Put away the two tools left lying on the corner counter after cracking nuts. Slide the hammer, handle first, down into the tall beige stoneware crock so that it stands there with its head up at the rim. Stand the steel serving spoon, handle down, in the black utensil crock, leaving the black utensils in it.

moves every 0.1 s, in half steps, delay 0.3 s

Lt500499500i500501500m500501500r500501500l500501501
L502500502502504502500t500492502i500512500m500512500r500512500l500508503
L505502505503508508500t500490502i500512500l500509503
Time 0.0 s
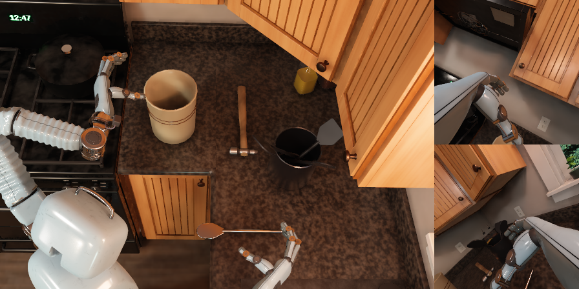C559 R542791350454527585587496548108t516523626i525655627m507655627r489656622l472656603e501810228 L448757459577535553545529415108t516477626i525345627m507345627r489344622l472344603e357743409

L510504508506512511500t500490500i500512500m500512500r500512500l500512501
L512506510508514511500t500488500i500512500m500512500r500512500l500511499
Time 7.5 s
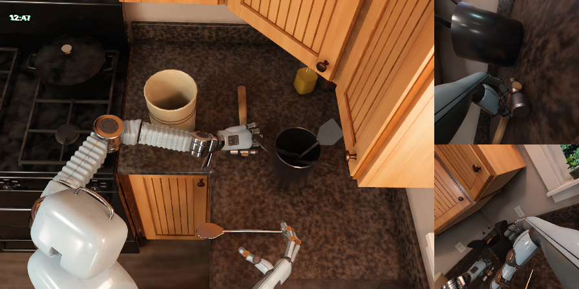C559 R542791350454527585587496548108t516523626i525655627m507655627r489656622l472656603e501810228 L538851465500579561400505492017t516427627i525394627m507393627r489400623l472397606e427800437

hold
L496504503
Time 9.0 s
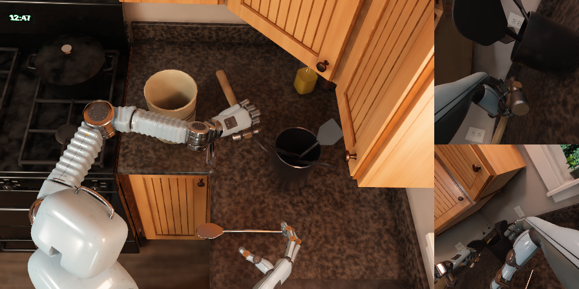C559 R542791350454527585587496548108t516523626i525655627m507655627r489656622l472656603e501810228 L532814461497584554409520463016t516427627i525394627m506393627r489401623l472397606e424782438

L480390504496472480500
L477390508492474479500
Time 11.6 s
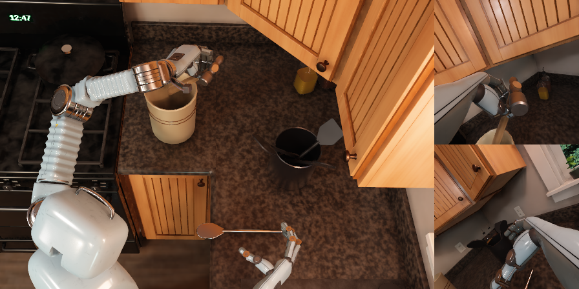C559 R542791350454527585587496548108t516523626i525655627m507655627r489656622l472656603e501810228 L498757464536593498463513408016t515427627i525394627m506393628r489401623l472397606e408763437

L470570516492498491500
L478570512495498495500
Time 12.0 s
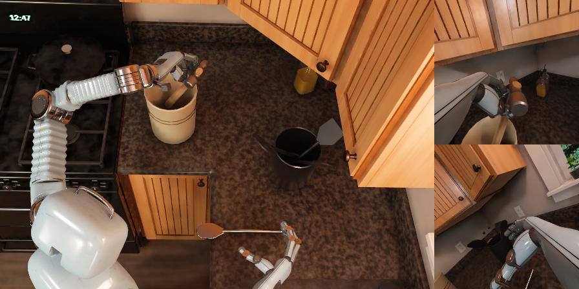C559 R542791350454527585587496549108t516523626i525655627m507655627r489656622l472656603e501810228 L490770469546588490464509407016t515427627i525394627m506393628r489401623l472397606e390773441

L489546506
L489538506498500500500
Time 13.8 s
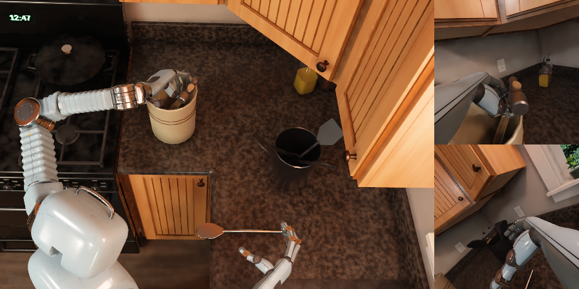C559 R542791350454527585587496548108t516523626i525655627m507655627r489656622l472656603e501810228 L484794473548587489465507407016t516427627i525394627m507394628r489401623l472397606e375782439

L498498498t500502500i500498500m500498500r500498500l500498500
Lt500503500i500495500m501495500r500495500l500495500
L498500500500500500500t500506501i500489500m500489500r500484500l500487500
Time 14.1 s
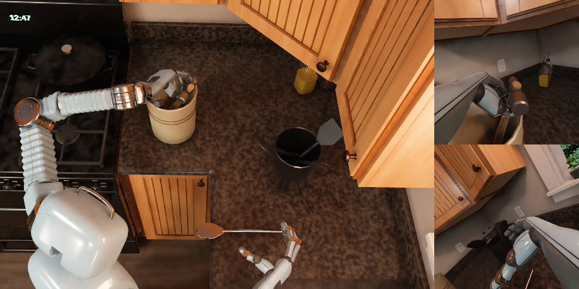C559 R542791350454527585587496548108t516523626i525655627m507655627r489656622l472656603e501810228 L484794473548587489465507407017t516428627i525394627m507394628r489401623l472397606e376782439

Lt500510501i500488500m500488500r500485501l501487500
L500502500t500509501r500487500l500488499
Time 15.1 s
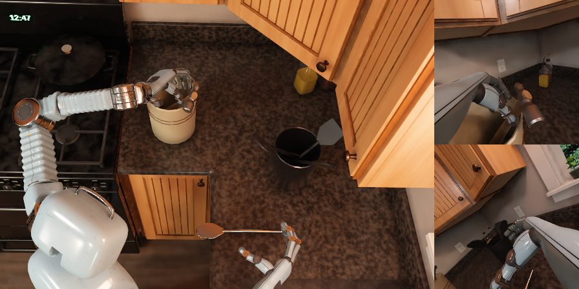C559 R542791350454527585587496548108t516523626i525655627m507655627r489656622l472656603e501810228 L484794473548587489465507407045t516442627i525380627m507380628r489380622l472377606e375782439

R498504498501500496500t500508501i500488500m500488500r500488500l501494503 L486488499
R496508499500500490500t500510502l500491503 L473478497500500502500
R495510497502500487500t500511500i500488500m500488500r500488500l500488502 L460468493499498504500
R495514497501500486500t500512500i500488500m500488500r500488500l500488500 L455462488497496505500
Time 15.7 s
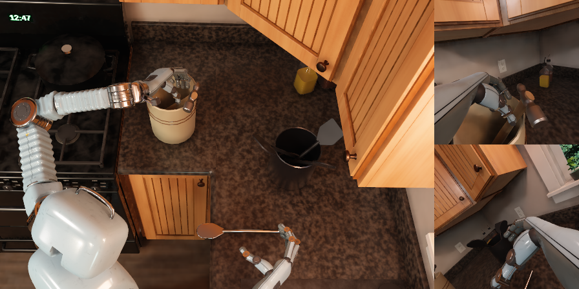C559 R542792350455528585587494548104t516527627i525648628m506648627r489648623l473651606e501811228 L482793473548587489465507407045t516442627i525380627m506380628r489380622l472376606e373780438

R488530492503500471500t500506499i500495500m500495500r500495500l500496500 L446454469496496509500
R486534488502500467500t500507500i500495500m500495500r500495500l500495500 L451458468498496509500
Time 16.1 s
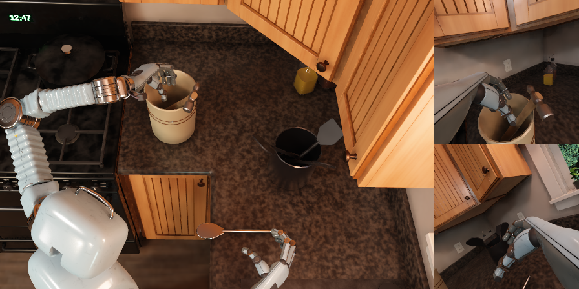C559 R541796349460533585586482548076t516540628i525632627m506632627r489633622l473635606e497816227 L471784470545589488467504406045t516442627i525380627m506380628r489380622l472376606e366774435

R476542480502500465500t500504500i500498500 L469472475498500502500
R473546476501500463500t500504500i500499500 L476480480
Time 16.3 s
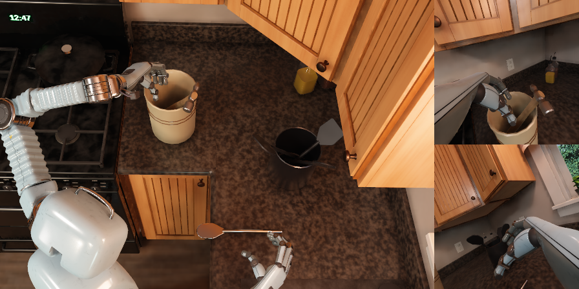C559 R539800348465537586582469547067t516544628i525628627m506628627r489629622l473631606e493819226 L464778465542590488469502405045t516442627i525380627m506380628r489380622l472376606e364771433

R467550474499500464500t500504500 L488490488
R456550469499500464500t500503500i500498500m500498500 L497496496
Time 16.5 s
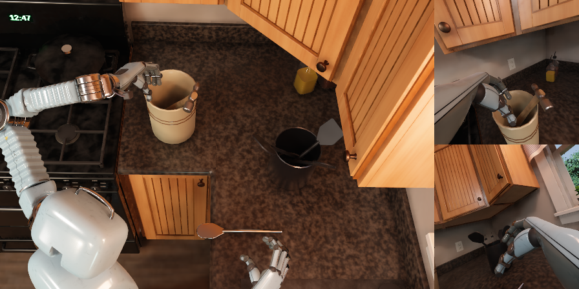C559 R537805346470541586577457547064t516547628i525626627m506627627r489627622l473629606e488817223 L460775462541590487469501405045t516442627i525380627m506380628r489380622l472376606e361769431

R445554463498500466500t500509500i500493500m500496500
R438558459496500466500t500502500i500499500m500499500
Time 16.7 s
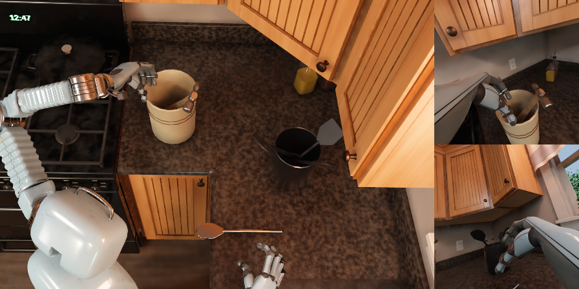C559 R535810343477544587571446546059t516549628i525625627m506626627r489626622l473629606e487806220 L457773460540591487469500405045t516442627i525380627m506380628r489380622l472376606e359768429

R427560458496502468500i500503500m500502500
R421562466495506470500t500497500
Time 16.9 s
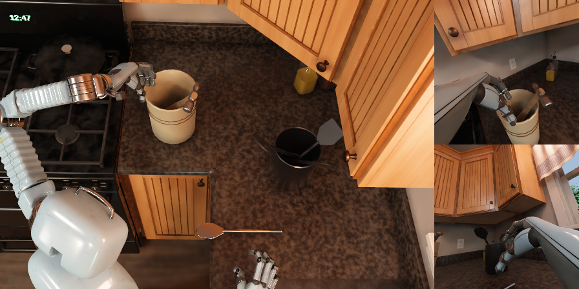C559 R530816340484547587562436545057t516551628i525625627m506625627r489626622l473629606e483804218 L457772459540591487469500405045t516442627i525380627m506380628r489380622l472376606e359768429

R422560484495512472500
R426560505497514472500
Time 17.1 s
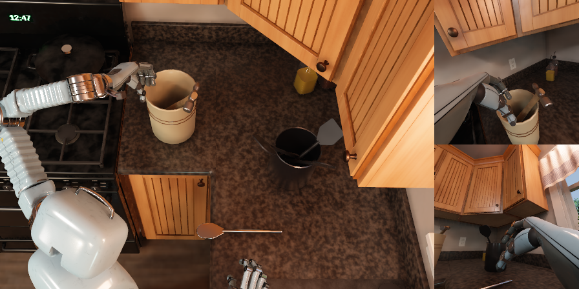C559 R524822335492549587554429545049t516556628i525620627m506623627r489626622l473629606e477804217 L457772459540591487469500405045t516442627i525380627m506380628r489380622l472376606e359768429

R434558530499516472500
R444554551501520473500
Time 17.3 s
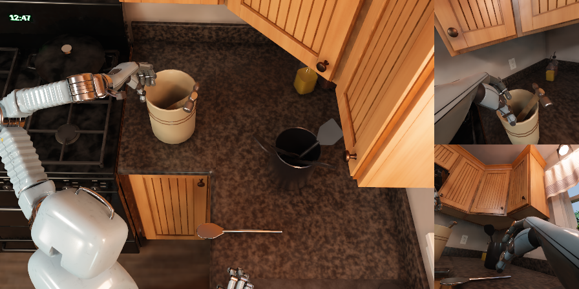C559 R518827332498550586548425545054t516554628i525624627m506625627r489626622l473629606e469806215 L457772459540591487469500405045t516442627i525380627m506380628r489380622l472376606e359768429

R455550567504520475500
R463546578504520477500
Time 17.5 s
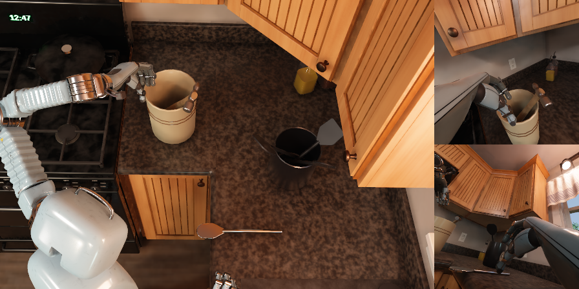C559 R508835331512551585541419542056t516553628i525625627m506625627r489626622l473629606e460813216 L457772459540591487469500405045t516442627i525380627m506380628r489380622l472376606e360768429

R472542582504518479500
R480536581505514481500
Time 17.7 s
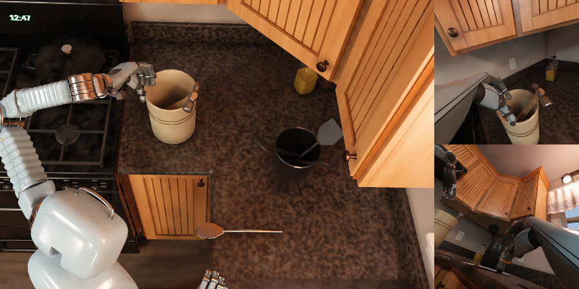C559 R504840334522549585537416539056t516553628i525625627m506625627r489626622l473629606e451826221 L457772459540591487469500405045t516442627i525380627m506380628r489380622l472376606e360768429

R489528575503512485500
R496522566502510489500
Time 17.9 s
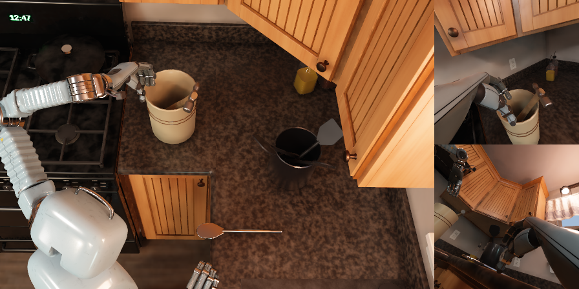C559 R500845342534544583531411534056t516553628i525625627m506625627r489626622l473629606e444839230 L457772459540591487469500405045t516442627i525380627m506380628r489380622l472376606e360768429

R500518555501506492500
R504512542501504494500
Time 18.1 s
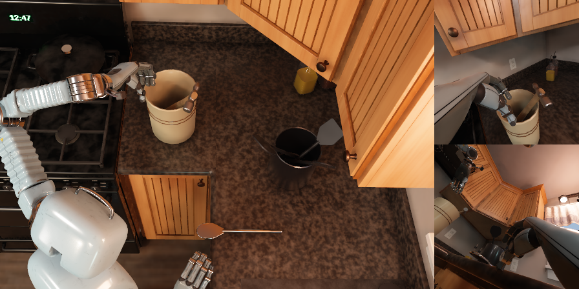C559 R497850352546537581525408529056t516553628i525625627m506625627r489626622l473629606e440848239 L457772459540591487469500405045t516442627i525380627m506380628r489380622l472376606e360768429

R504506524
hold
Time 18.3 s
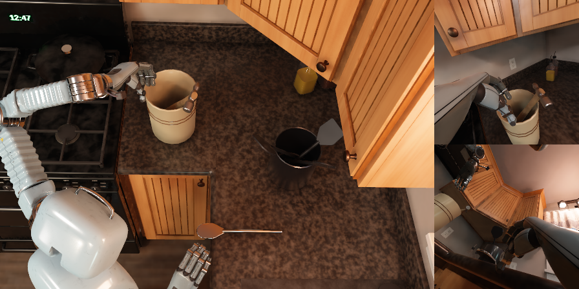C559 R497851358550535579523406527056t516553628i525625627m506625627r489626622l473629606e438855247 L457772459540591487469500405045t516442627i525380627m506380628r489380622l472376606e359768429

hold
hold
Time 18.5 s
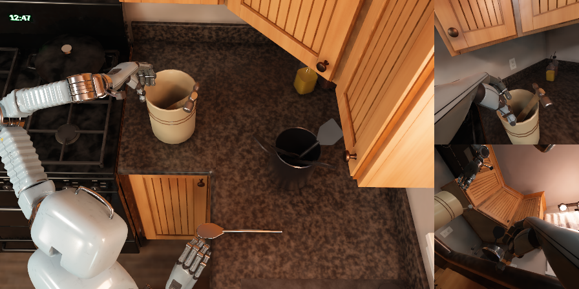C559 R497853364554532578520405525056t516553628i525625627m506625627r489626622l473629606e438858253 L457772459540591487469500405045t516442627i525380627m506380628r489380622l472376606e359768429

hold
R502502522502500498500t500504499i500495500m500495500r500495500l500495500
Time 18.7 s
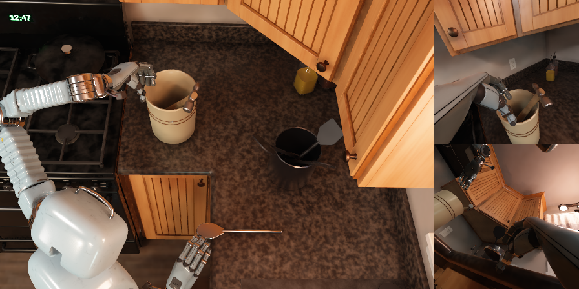C559 R497854365554532578520405525056t516553628i525625627m506625627r489626622l473629606e438859254 L457772459540591487469500405045t516442627i525380627m506380628r489380622l472376606e359768429

R504504542501502496500
R511506547501502496500t500505500i500495500m500495500r500495500l500495500
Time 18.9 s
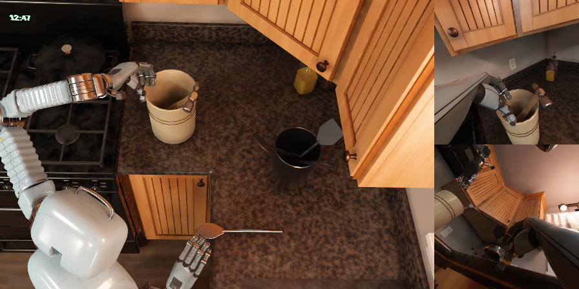C559 R497854365554532578520405525056t516553628i525625627m506625627r489626622l473629606e438859254 L457772459540591487469500405045t516442627i525380627m506380628r489380622l472376606e359768429

R517504540501502496500t500505499i500495500m500495500r500495500l500495500
R521502527t500505499i500495500m500495500r500495500l500495500
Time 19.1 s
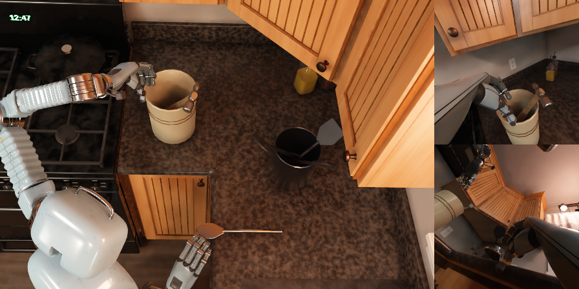C559 R497854366554532578520405525055t516553628i525625627m506625627r489626622l473628606e439860255 L457772459540591487469500405045t516442627i525380627m506380628r489380622l472376606e359768429

R521500516t500505499i500495500m500495500r500495500l500495500
R514500508t500505499i500495500m500495500r500495500l500495500
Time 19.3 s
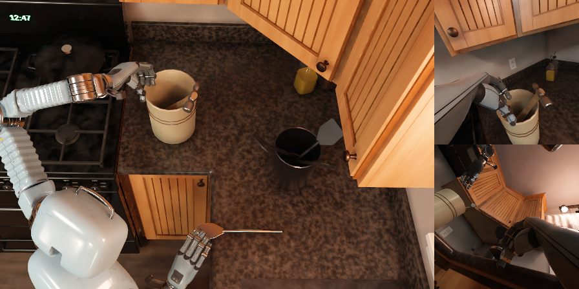C559 R498854372555530578518405524046t516558627i525620627m506621627r489621622l473623606e440863260 L457772459540591487469500405045t516442627i525380627m506380628r489380622l472376606e359768429

R504498501t500505500i500495500m500495500r500495500l500495500
R500496498t499505501i500495500m500495500r500495500l500495500
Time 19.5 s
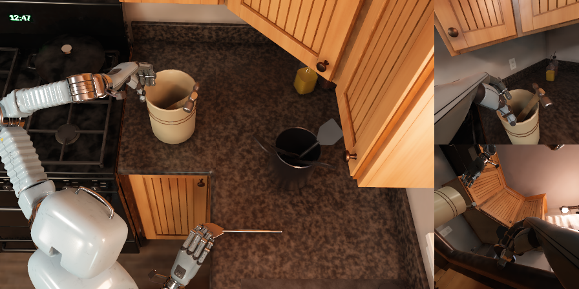C559 R501855376556529578517404524039t516562627i525617627m506617627r489618622l473620606e442865264 L457772459540591487469500405045t516442627i525380627m506380628r489380622l472376606e359768429

R500494498t500505500i500495500m500495500r500495500l500495500
R500494500t500505499i500495500m500495500r500495500l500495500
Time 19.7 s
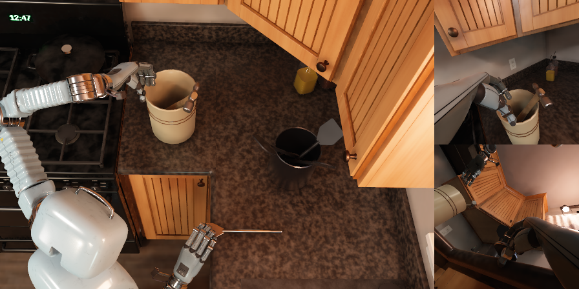C559 R502855377556529578517404524032t517565627i525614627m506614627r489615622l473617606e443866265 L457772459540591487469500405045t516442627i525380627m506380628r489380622l472376606e359768429

R500496500i500495500m500495500r500495500l500495500
R500496500i500495500m500495500r500495500l500495500
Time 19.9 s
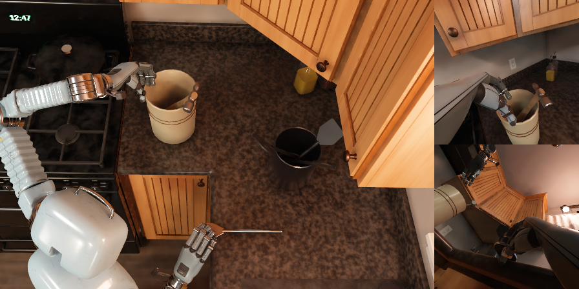C559 R502854377556529578517404524025t516569627i525610627m506611627r489612622l473614606e443866265 L457772459540591487469500405045t516442627i525380627m506380628r489380622l472376606e359768429

R500496500i500495500m500495500r500495500l500495500
R500494500i500495500m500495500r500495500l500495500
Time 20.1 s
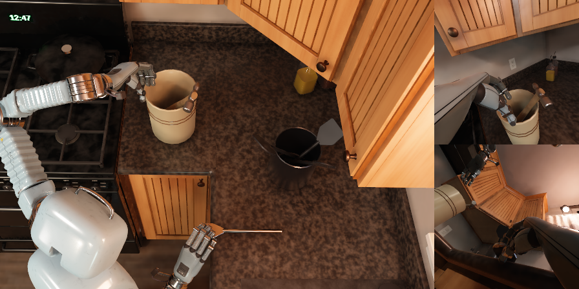C559 R502854377556529578517404524020t516572627i525607627m506608627r489609622l472610606e442866265 L457772459540591487469500405045t516442627i525380627m506380628r489380622l472376606e359768429

Rt499496501i500495500m500495500r500495500l500495500
Rt499494501i500495500m500495500r500495500l500495500
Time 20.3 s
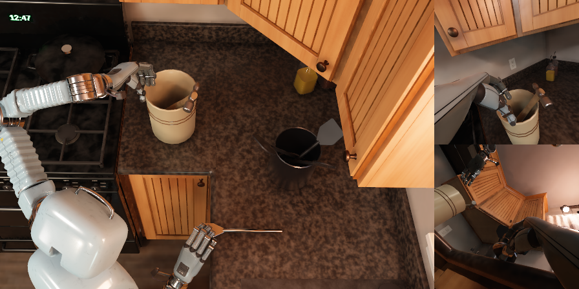C559 R502853377556529578517404524015t516573626i525604627m506605627r489605622l472607606e442866265 L457772459540591487469500405045t516442627i525380627m506380628r489380622l472376606e359768429

R500498498i500495500m500495500r500495500l500495500
Rt500499500i500498500m500499500r500495500l500496500
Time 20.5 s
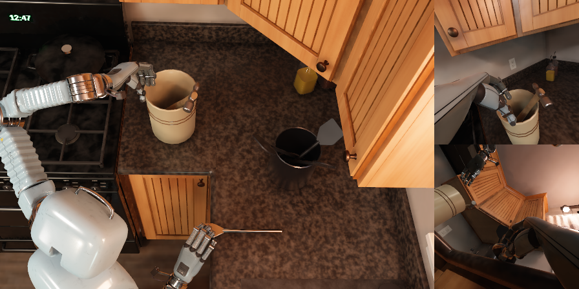C559 R502853377556529578517404524010t517576627i525602627m506602627r489603623l472605606e442866265 L457772459540591487469500405045t516442627i525380627m506380628r489380622l472376606e359768429

Rt501513497i499497499m500499499
Rt502521493i498493497m500497498r500496500l500497500
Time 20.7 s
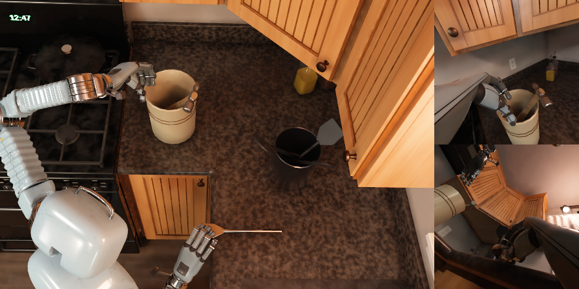C559 R502853377556529578517404524010t516571628i525598627m506598627r489599623l472601606e442866265 L457772459540591487469500405045t516442627i525380627m506380628r489380622l472376606e359768429

Rt502524491i498489496m500494498r500496499
R500502500500500500500t502519492m500493498r500494498
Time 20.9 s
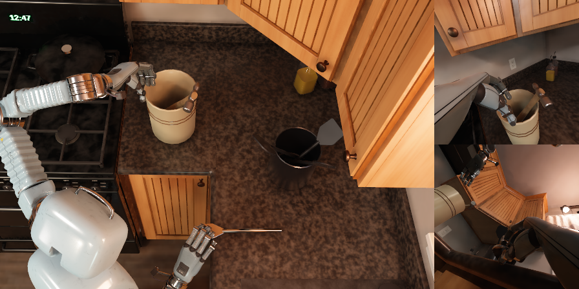C559 R502852377556529578517404524010t516569628i525595627m506596627r489596623l472598606e442866265 L457772459540591487469500405045t516442627i525380627m506380628r489380622l472376606e359768429

Rt502517492
R500498500
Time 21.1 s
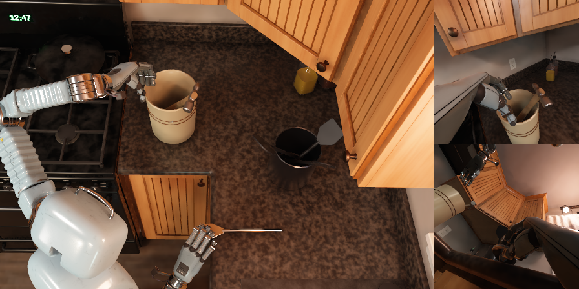C559 R502852377556529578517404524002t516577626i524594627m506597627r489597623l472596606e442866265 L457772459540591487469500405045t516442627i525380627m506380628r489380622l472376606e359768429

R500486502
R500470502
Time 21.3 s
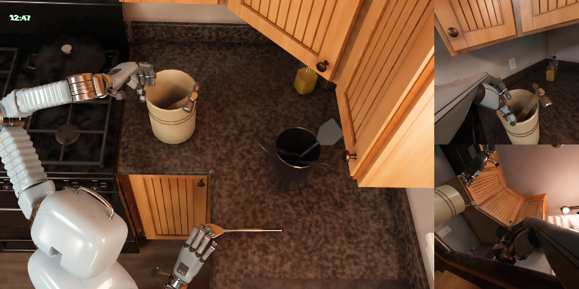C559 R502852377556529578516404524001t516578626i525594627m507596627r489597623l472595606e442866265 L457772459540591487469500405045t516442627i525380627m506380628r489380622l472376606e359768429

R502456502
R505444503500500502500
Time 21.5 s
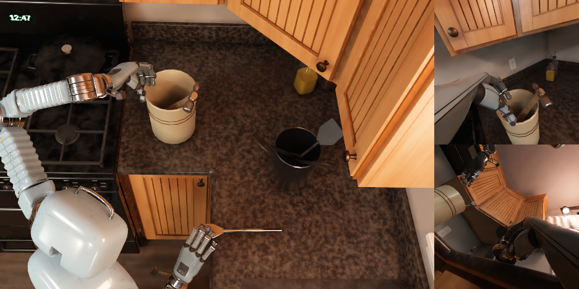C559 R502852377556529578516404524001t516578626i525594627m507596627r489597623l472595606e443866265 L457772459540591487469500405045t516442627i525380627m506380628r489380622l472376606e359768429

R510432508
R515422514500498502500
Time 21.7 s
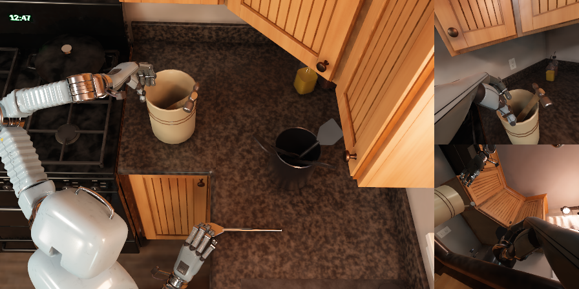C559 R502849377556529578516404524001t516578626i525594627m507596627r489596623l472595606e442866265 L457772459540591487469500405045t516442627i525380627m506380628r489380622l472376606e359768429

R528416519503498504500
R543414523503496504500
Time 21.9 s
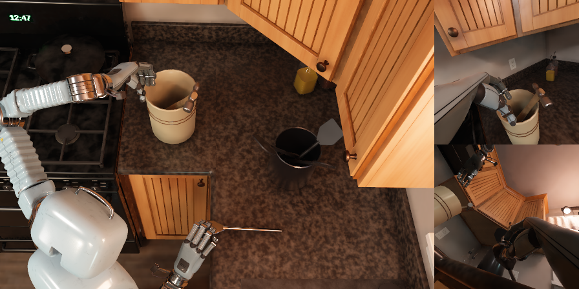C559 R503843378556529578517404524000t516578626i525594627m507595627r489595623l472595606e441866266 L457772459540591487469500405045t516442627i525380627m506380628r489380622l472376606e359768429

R557418522505494505500
R571424520505492507500
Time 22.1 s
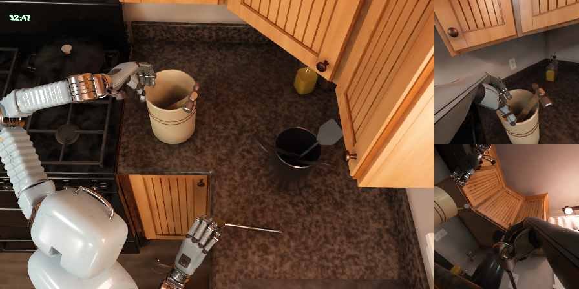C559 R504837379555530578517405524000t517578626i525595627m507595627r489594622l472595606e441866268 L457772459540591487469500405045t516442627i525380627m506380628r489380622l472376606e359768429

R578430516506490509500
R582432514506490513500
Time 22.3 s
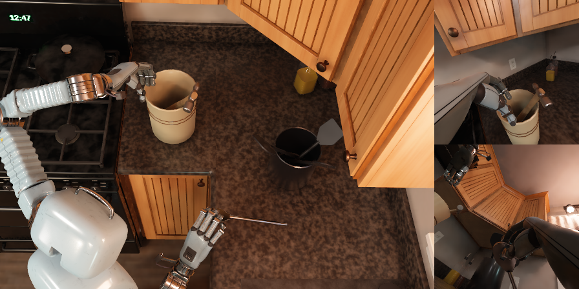C559 R509826382553531579519405524000t517578626i525595627m507595627r489594622l472595606e444869274 L457772459540591487469500405045t516442627i525380627m506380628r489380622l472376606e359768429

R582432514507494517500
R580428514508496519500
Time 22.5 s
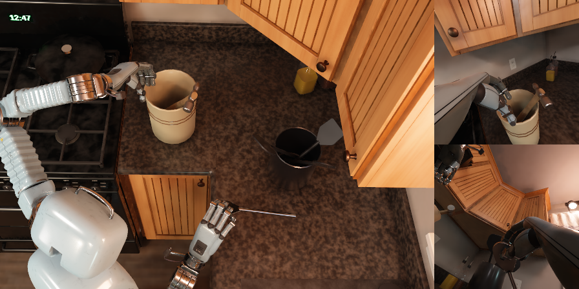C559 R514820384551531581520405524000t517578626i525595627m507595627r489594622l472595606e452872281 L457772459540591487469500405045t516442627i525380627m506380628r489380622l472376606e359768429

R572422513507498525500
R563416513505502530500t501516493i497488495r500495498e549476623
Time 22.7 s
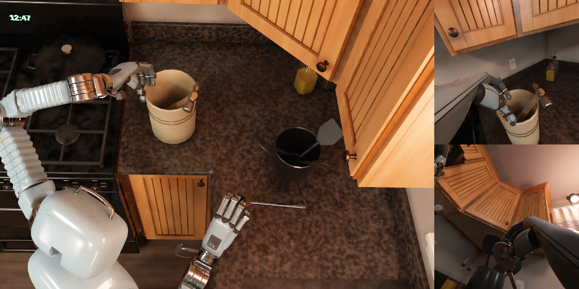C559 R525811387544532584524406523000t517579626i525595627m507595627r489594622l472595606e462873288 L457772459540591487469500405045t516442627i525380627m506380628r489380622l472376606e359768429

R550414515506508531500e552464619
R539412515506512533500e557452614
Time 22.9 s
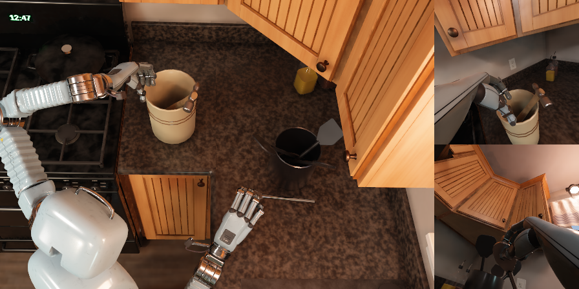C559 R534803388540533586531407521000t517579626i525595627m507595627r489594622l472595606e469873298 L457772459540591487469500405045t516442627i525380627m506380628r489380622l472376606e359768429

R531414515506514535500e559440609
R525416514506514533500e559430601
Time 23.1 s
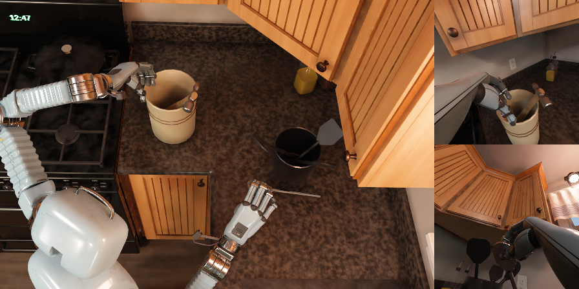C559 R539796390536535586538410521000t517579626i525595627m507595627r489594622l472595606e475870311 L457772459540591487469500405045t516442627i525380627m506380628r489380622l472376606e359768429

R519418515506514533500e563420590
R517420515506514533500e567412577
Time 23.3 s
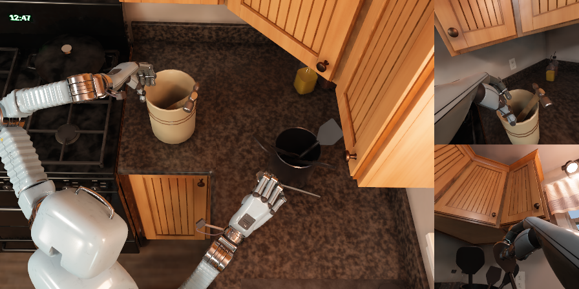C559 R545785392533539586553417517000t517578626i523595627m507595627r489592622l472595606e482865323 L457772459540591487469500405045t516442627i525380627m506380628r489380622l472376606e359768429

R515428516505512530500e566410561
R506504501500500502500
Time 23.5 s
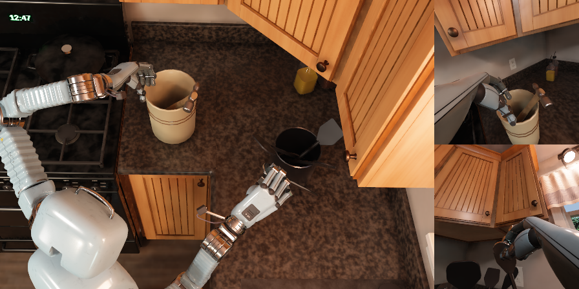C559 R547779393532541585561422514000t517578626i523595627m507595627r489592622l472595606e489858334 L457772459540591487469500405045t516442627i525380627m506380628r489380622l472376606e359768429

hold
hold
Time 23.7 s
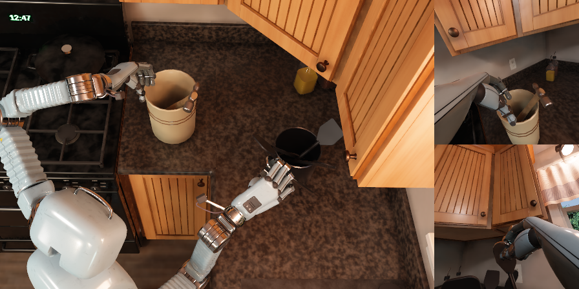C559 R548771395531542585569429510000t517579626i523595627m507594627r489592622l472595606e492853339 L456772459540591487469500405045t516442627i525380627m506380628r489380622l472376606e359768429

hold
Rt500515493m499495497
